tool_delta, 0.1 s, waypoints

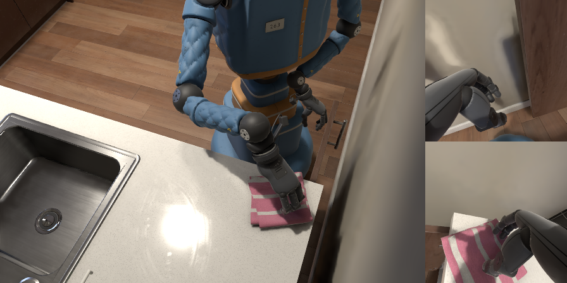R 116 868 419, 1 100 0, 56 -1 -83, 57, tips 17 10 124, 27 84 124, 6 84 124, -16 84 121. L 316 1227 898, -11 97 -22, -96 -5 26, 33, tips 17 -22 124, 26 -71 125, 6 -71 125, -15 -72 121. Camera 1817, -7 82 56, 100 8 0

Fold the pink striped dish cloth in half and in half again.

R497500517500500498499t500500500i500500500m500500500r500500500 L500499500500500500499t500500500i500499500m500500500r500501500
